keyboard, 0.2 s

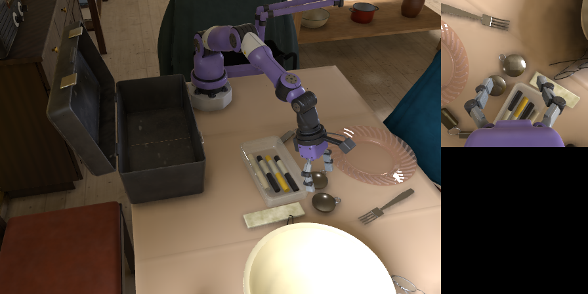R 243 686 622, 29 92 -25, -65 -1 -76, 78. Camera 763, 0 68 73, 100 0 0

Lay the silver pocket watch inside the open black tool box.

> d2 f5 s2
